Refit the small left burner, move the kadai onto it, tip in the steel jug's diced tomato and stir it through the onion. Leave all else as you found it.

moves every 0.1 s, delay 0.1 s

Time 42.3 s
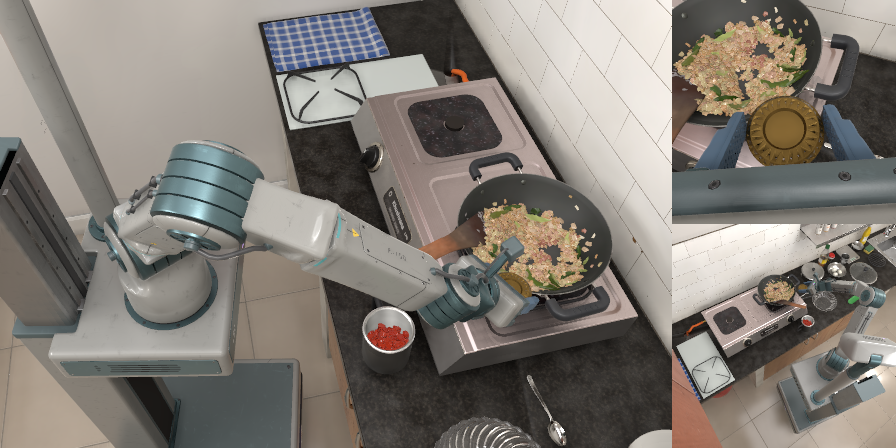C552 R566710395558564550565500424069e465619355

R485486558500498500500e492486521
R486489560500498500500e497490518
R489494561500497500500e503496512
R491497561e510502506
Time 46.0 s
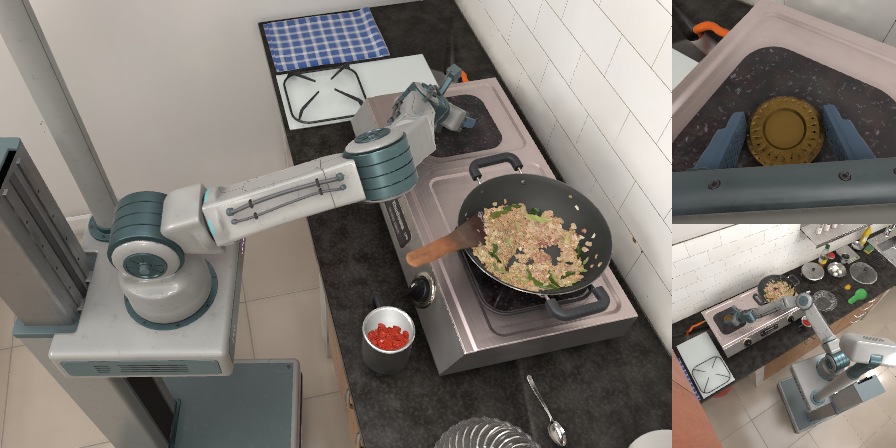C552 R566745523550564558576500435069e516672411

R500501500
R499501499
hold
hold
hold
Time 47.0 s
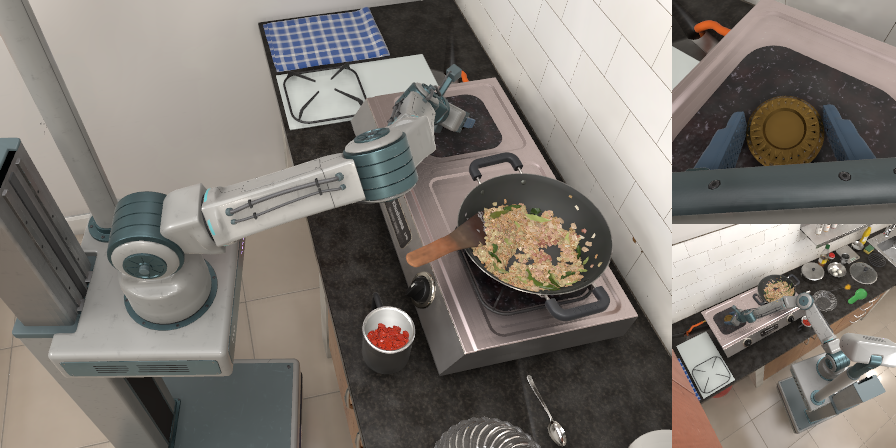C552 R566745523549564559577499436069e516672411

R500508500
hold
hold
hold
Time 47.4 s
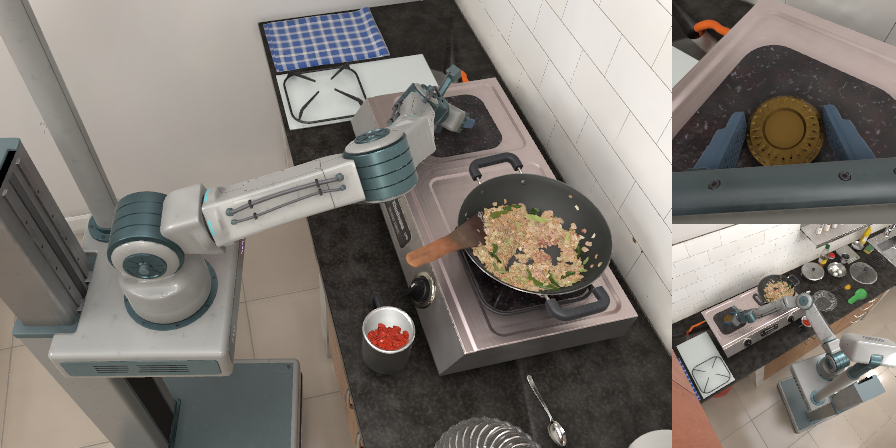C552 R566745523550564559577499436069e516672411

hold
R500505500
hold
R499504500
R500503501
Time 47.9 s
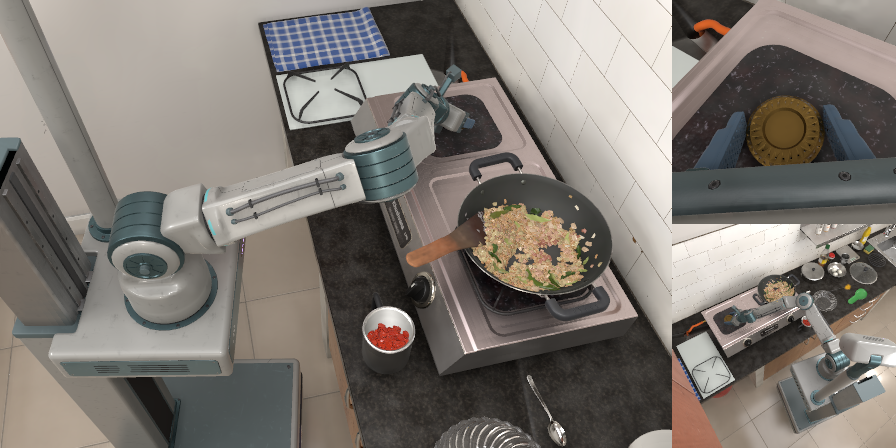C552 R566745523549564559577500436069e516672411

R501503501
R501503500
R500503499
R500502498
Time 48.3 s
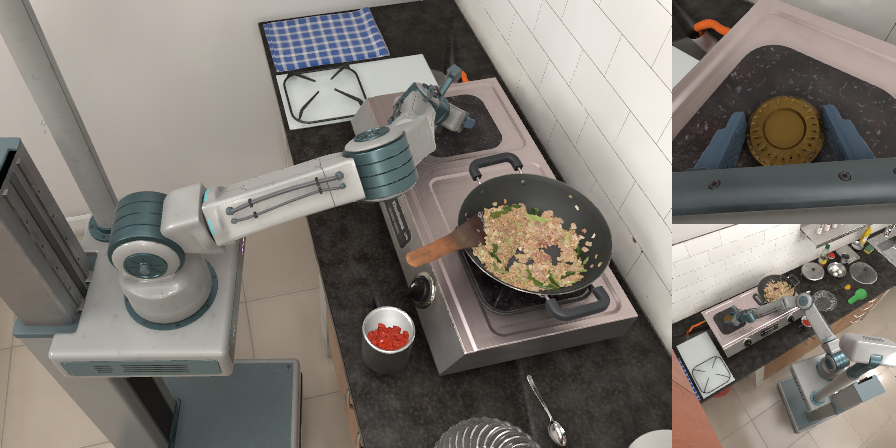C552 R566745523549564559577500436069e516671411

hold
R499503498
R499503498
R498502498
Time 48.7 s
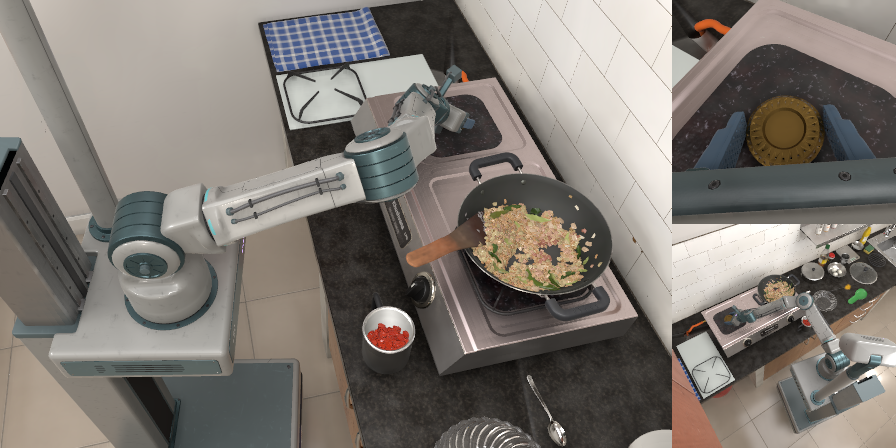C552 R565746523549565559577500436069e516672410

R499500500
R499500501500500501500
R499501501501500501500
R499502501501500501500
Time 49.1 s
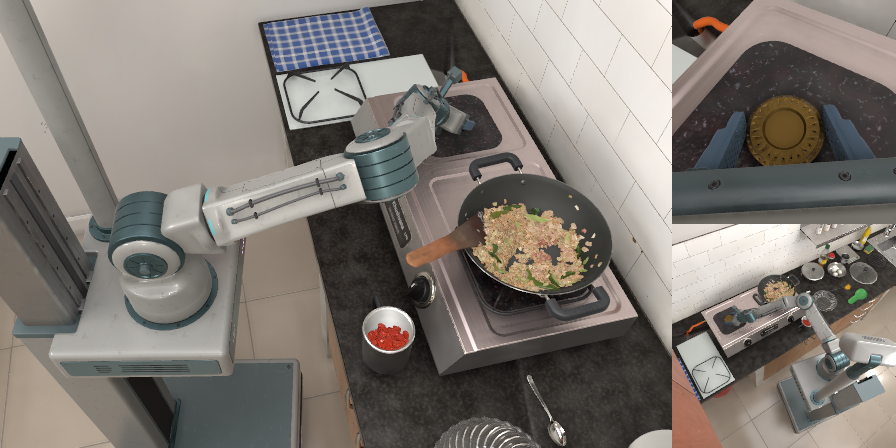C552 R565746523548565559577501436069e516672410

R500502500501500502500
R500503500501500502500
R499504500501500502500
R499504500501500502500
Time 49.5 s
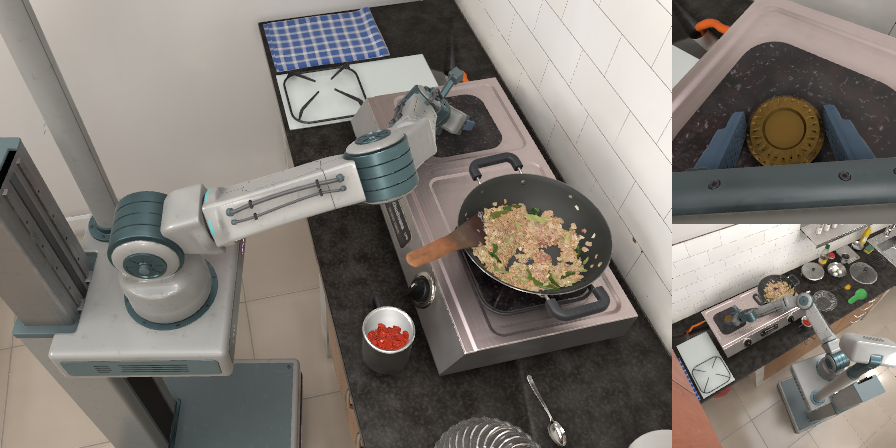C552 R565746523547565560577504436069e516672410

hold
R499504500500500502500
R499503500500500502500
R498503500
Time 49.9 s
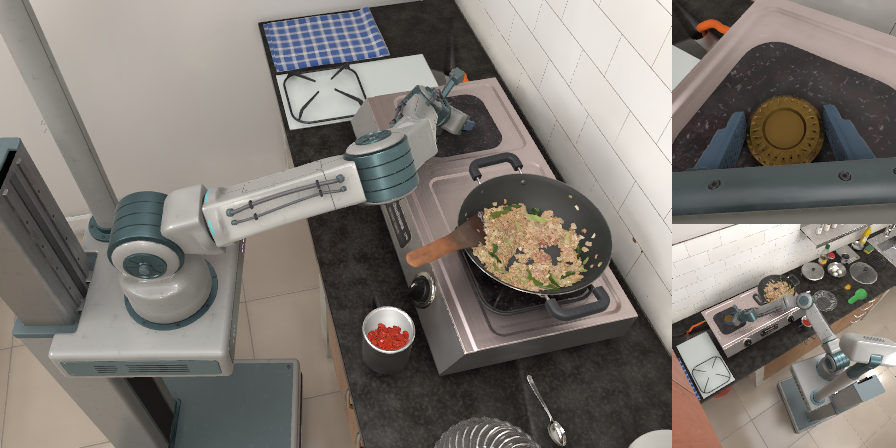C552 R565746523547565560577505436069e516672410

R498503501
R499503501
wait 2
R499503500
hold
R499502499
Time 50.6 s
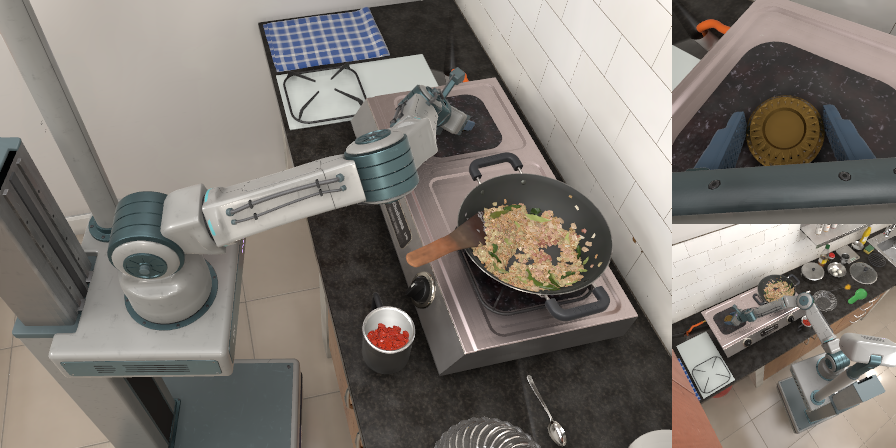C552 R565746523546565560577505436069e516672410

R498503499
R497503499
hold
R496502500
hold
R495503501
hold
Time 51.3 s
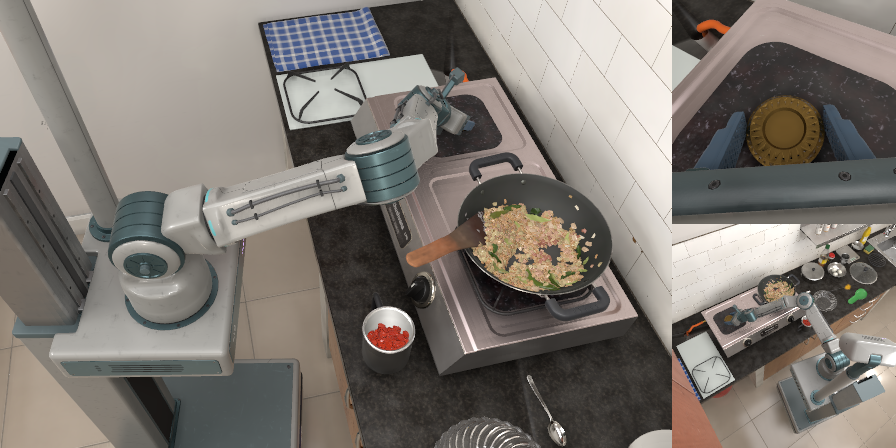C552 R565746523547565560577505436069e516672410

R496502502
R497502502
R498503502500499502500
R499503502
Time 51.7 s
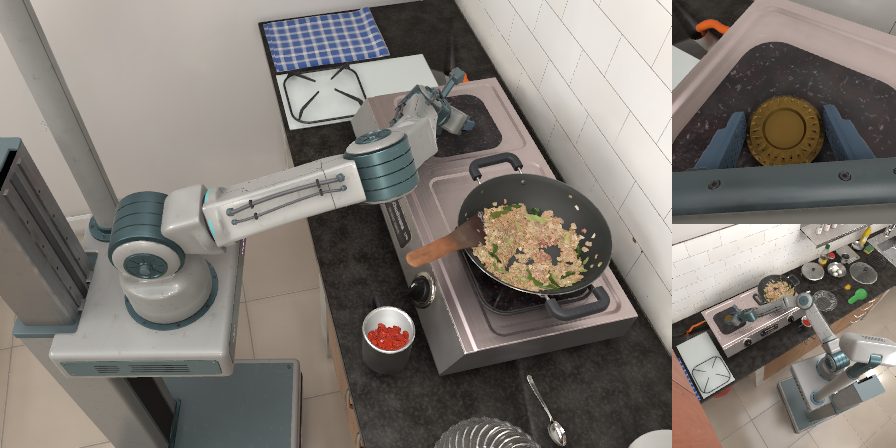C552 R565746523547565560576505436069e516671410

hold
R499502502
R500502500501500501500
R500502500501501501500
R500502502
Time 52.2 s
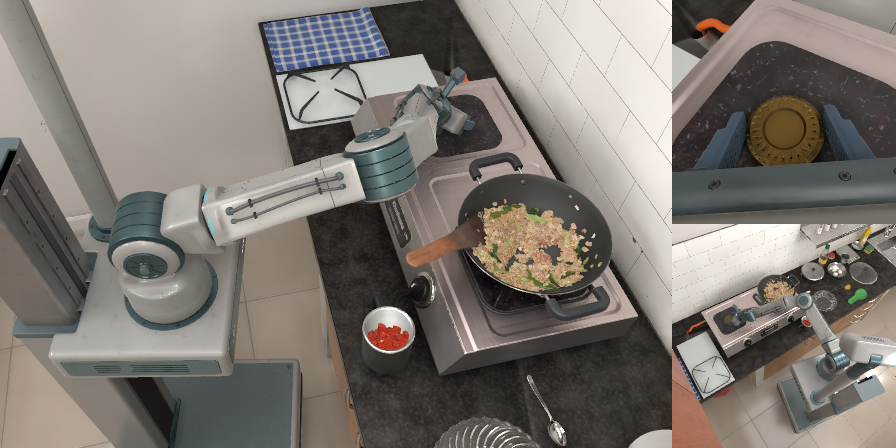C552 R566746523546565560576505436069e516672410

R501503502
R500500500500499500500
hold
hold
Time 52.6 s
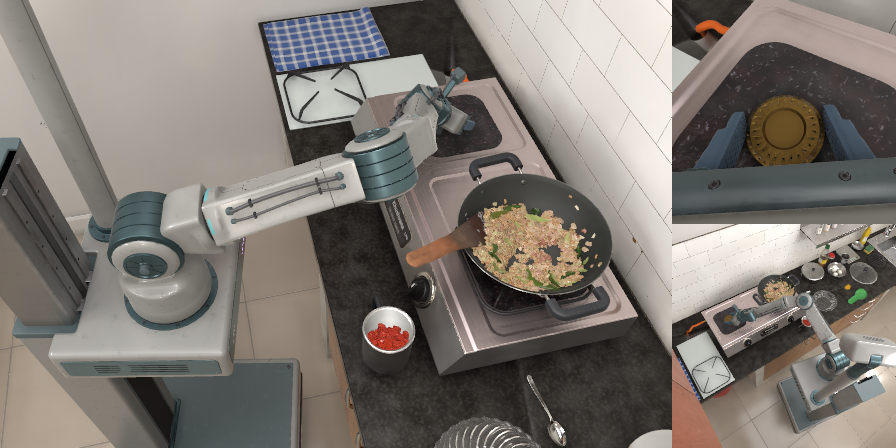C552 R566746523546565560577505436069e516671410

hold
hold
R500498500
R500497500
hold
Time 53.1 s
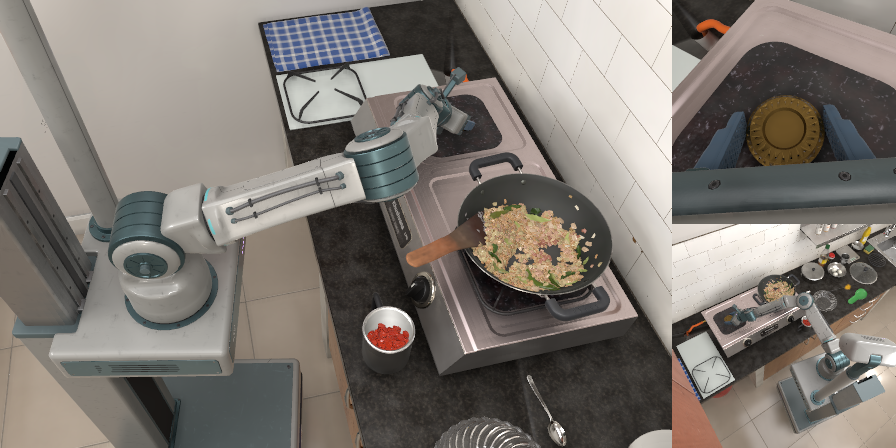C552 R566746523546565560576506436069e516671410

hold
hold
R500500500499501497500
R500500500497501495500
R499501500498500496500
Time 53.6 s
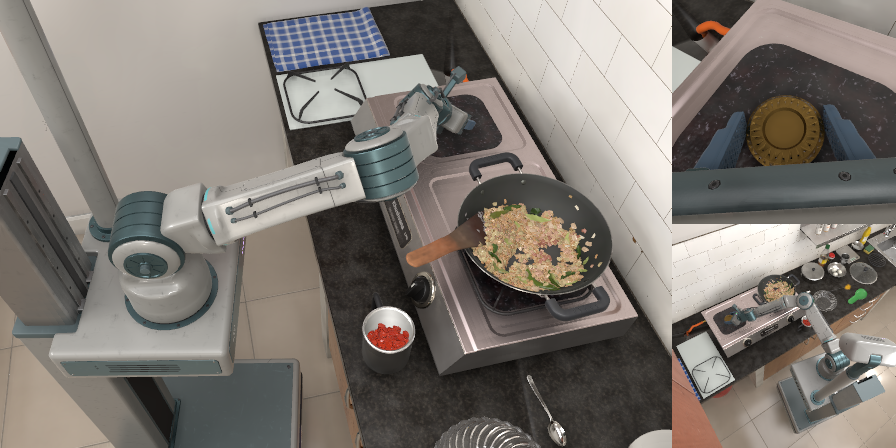C552 R566746523548565559576503435069e516671411

R500502500
hold
hold
hold
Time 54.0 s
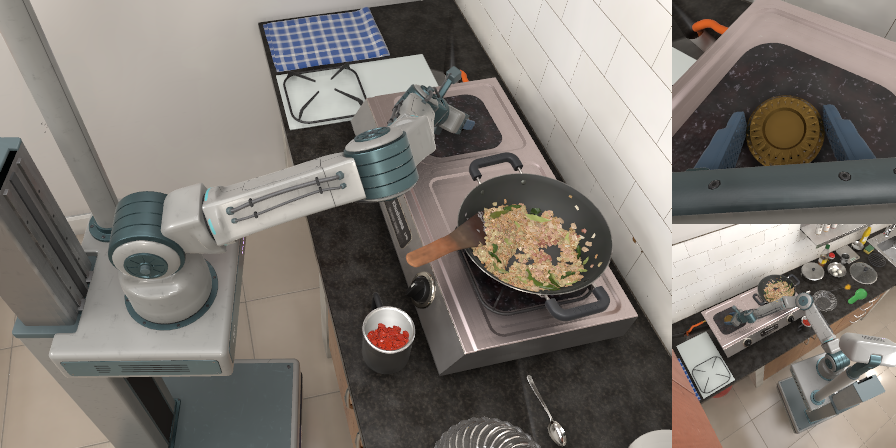C552 R566746523550564559576500435069e516671411

R500501500500500500519
hold
hold
hold
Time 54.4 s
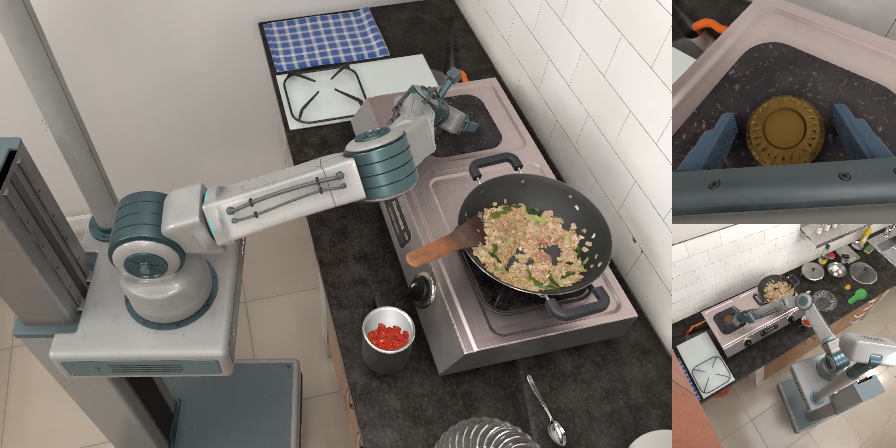C552 R566747523549564559576500435088e516672411

R498491497
R493475492
R486466491500500500495e493472487
R477470497500499500500e493476490
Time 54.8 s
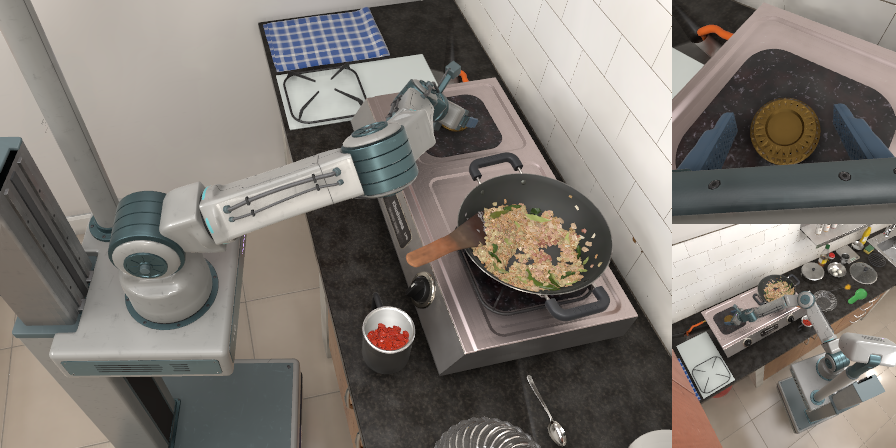C552 R562738520550564559576500435083e514664408

R467483508500498500495e494484498
R455495518500498500500e496493509
R447503525500497500495e498501516
R445506526500497500500e499505520
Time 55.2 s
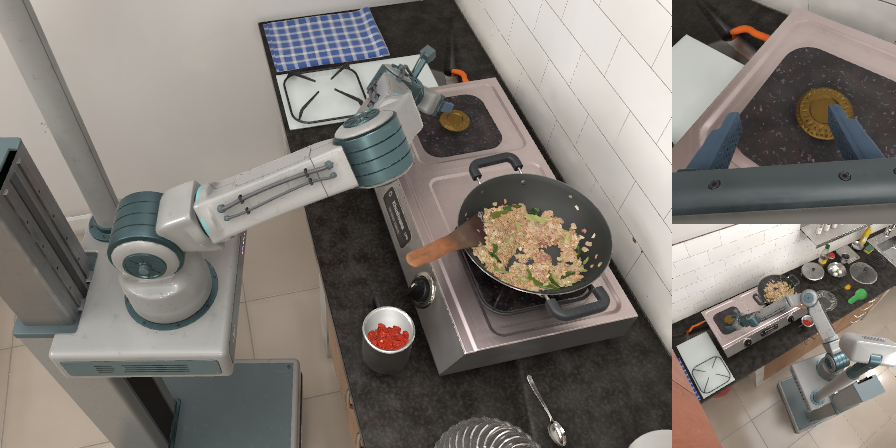C552 R544734526548564560578500438073e512660410

R445507526500497500495e498507523
R445508526500497500500e496506527
R446509527500497500495e495508530
R447510527500497500500e494510532
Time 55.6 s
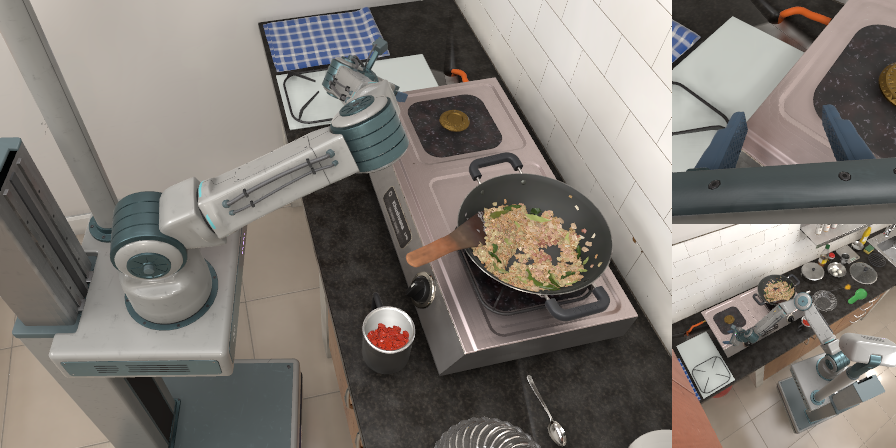C552 R520738537545564562581500441063e511663421

R447513527500497500495e492512535
R448514528500497500500e490514538
R450518529499497500495e488517539
R452520529500497500500e485520541
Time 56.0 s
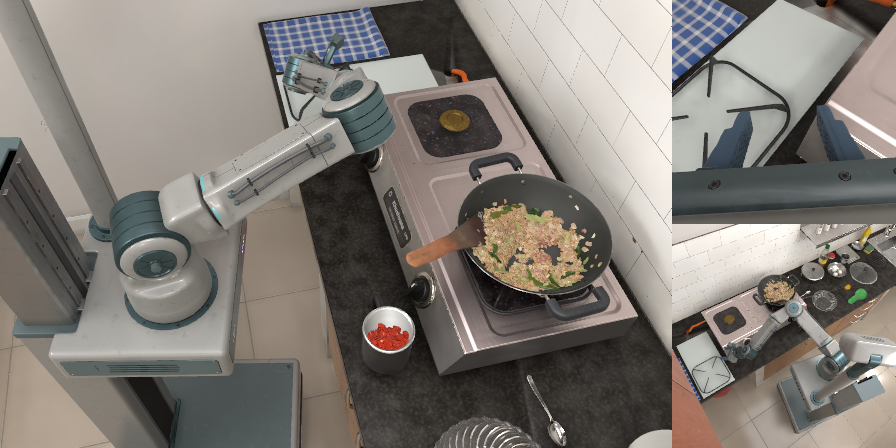C552 R495745550542564564584500446053e506669437

R451522529500497500495e483522540
R451522529500497500500e480522540
R463518522500498500495e483517530
R483509510e492508513
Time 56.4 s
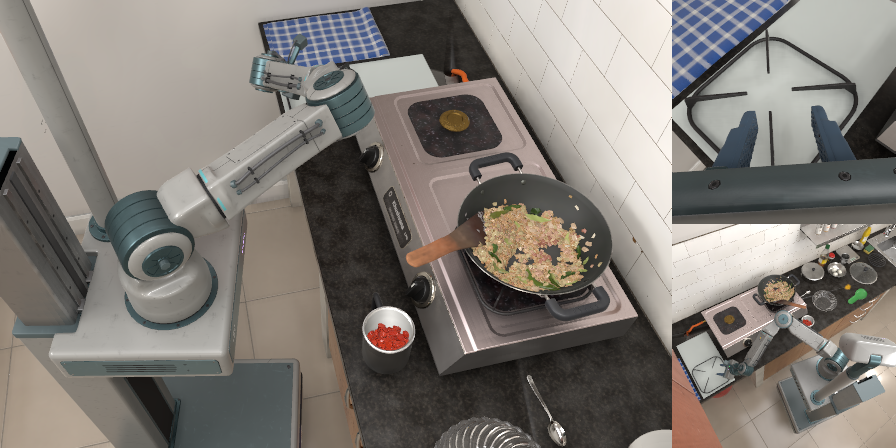C552 R478753560540564565586500448043e498678453

R497501501500500500495
hold
R500499500500499500495
hold
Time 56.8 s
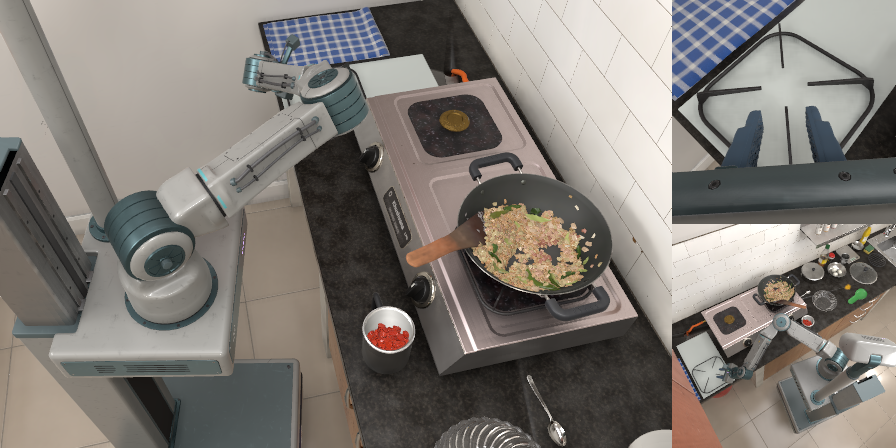C552 R477754560540564565586500449033e498678454

hold
hold
R502513503
R504525506
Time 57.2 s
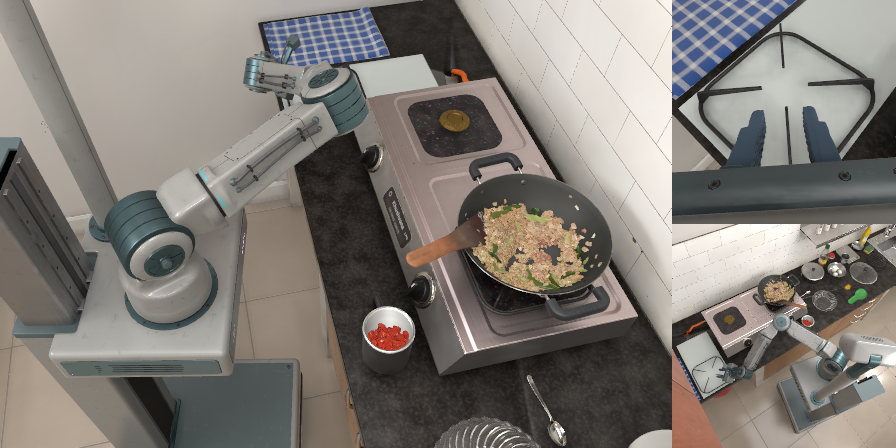C552 R478757561539564566586499449033e498680454

R505531507e499526507
R505529507
R503522504
R502512503500500501467
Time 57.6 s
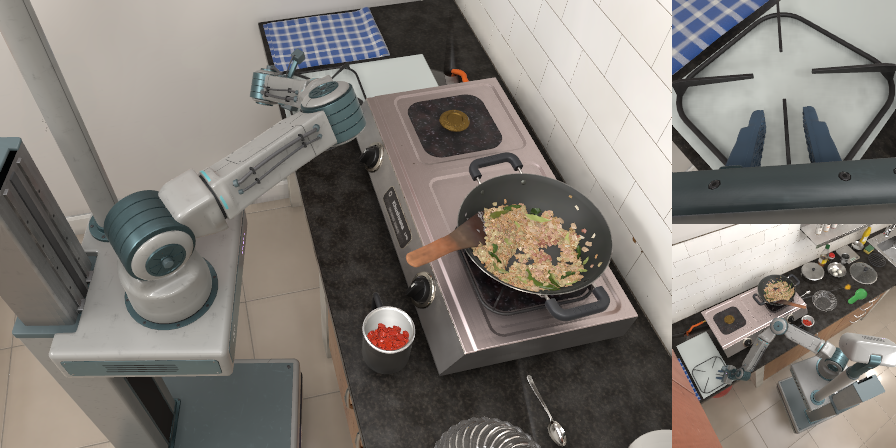C552 R480768564539565566586500449033e497689457

R501504501
hold
hold
R500496500
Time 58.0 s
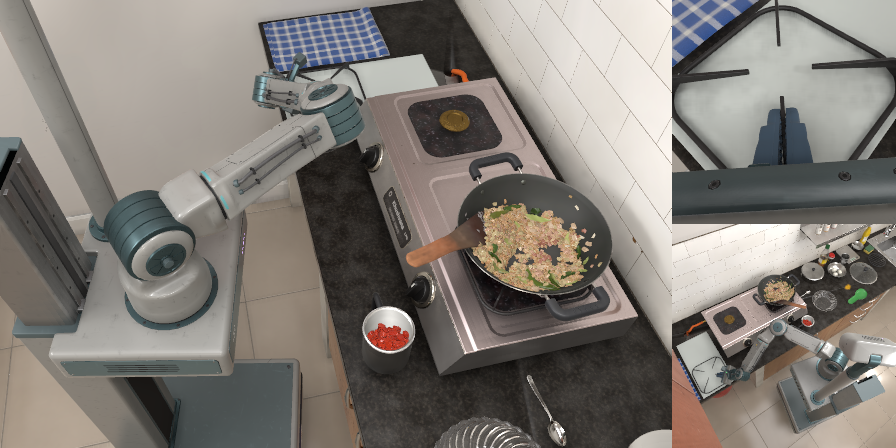C552 R480768564539565566586500449003e497689457

R500476500
R500456500e502472493
R500463499e502480494
R500485499e501492497
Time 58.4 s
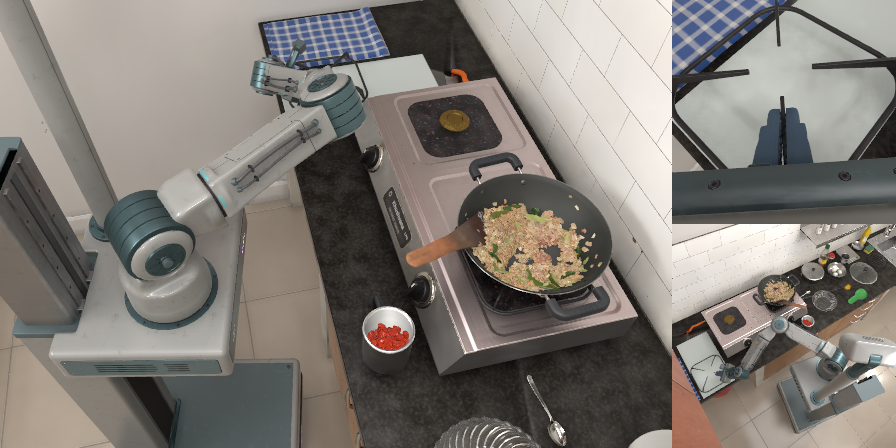C552 R480756563539565565586500449003e497681455

hold
hold
R500499500502500499500
R500499500
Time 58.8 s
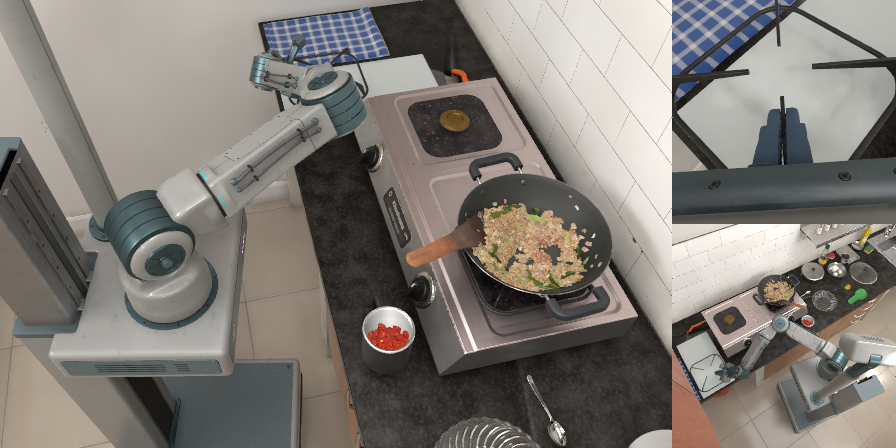C552 R480756564539565566586500449003e497681455

R508488502
R524466505
R537454503e506472483
R542454496e509473477
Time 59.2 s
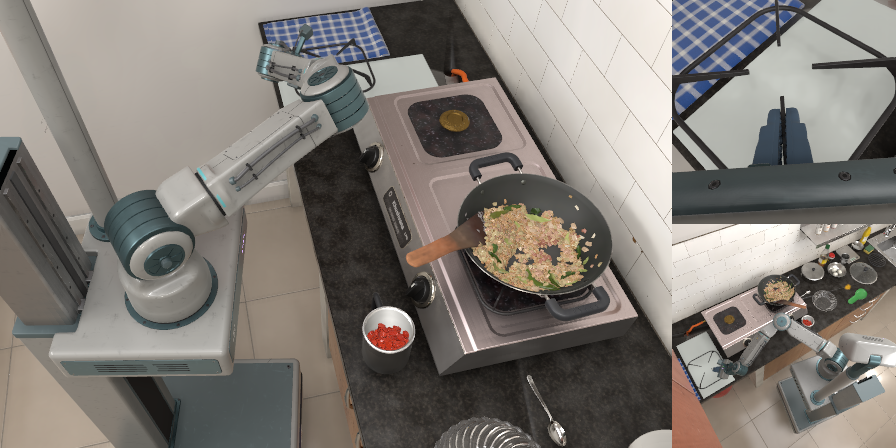C552 R489745566539565566586500449003e499674451

R543463485500500499500e512477471
R546471474e515479464
R547480465e517483459
R548486460e517486455
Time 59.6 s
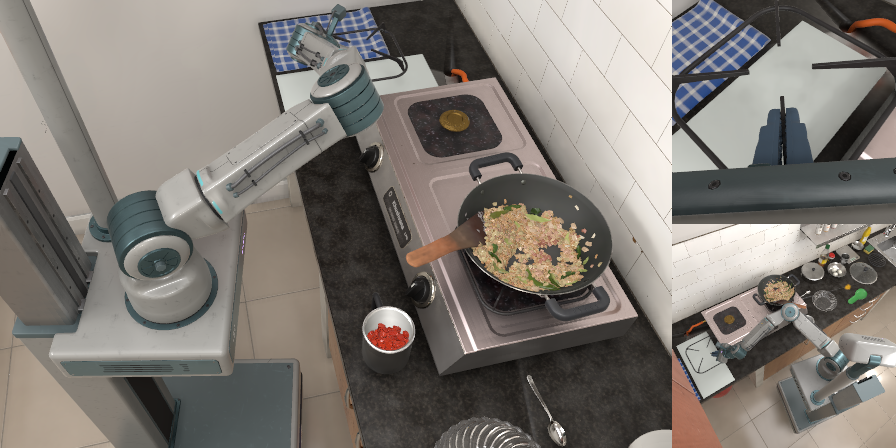C552 R508732556539565566586499449003e505664436

R547492458e514488456
R546497456e513493456
R546501455e511496457
R546504454e509497459
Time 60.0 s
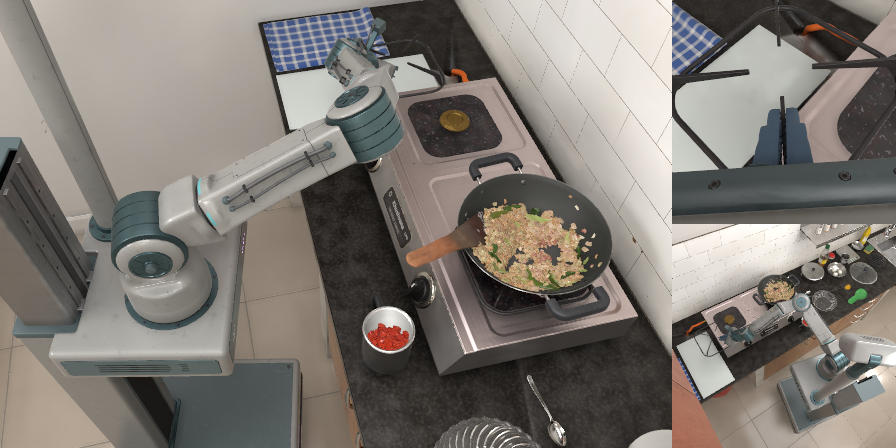C552 R529731538539565566586499449003e511661417

R545507455500501499500e507500462
R545511456e507505465
R545516457e506507468
R545519457e505508472
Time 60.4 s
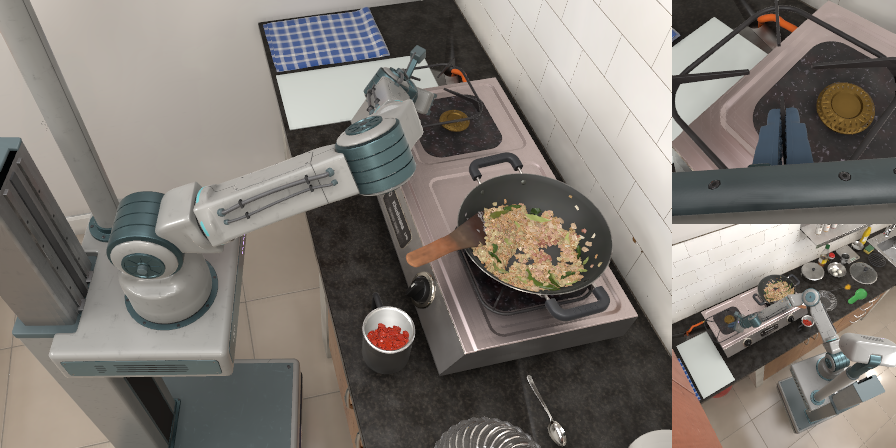C552 R549736520540565565586499449003e514661402

R534516467e504508480
R516507484500501499500e502505490
Re501503498
Re501503499
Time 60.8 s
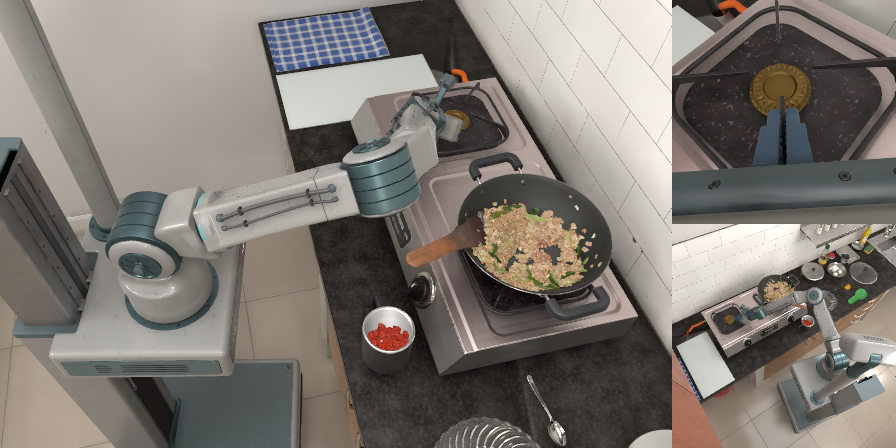C552 R558741511540565565585498448003e514663397

Re501502499
Re501502499
R500498500e501502499
R500500500500500500500e501503499
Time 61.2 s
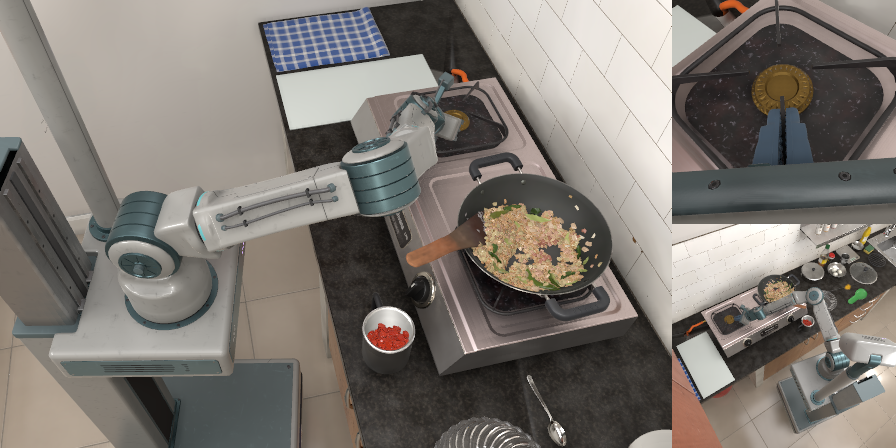C552 R558741511540565565585498448003e514663397

R499504498500500501500e501503500
R498507498e502506500
R499506499e502506499
R500505500e503508499
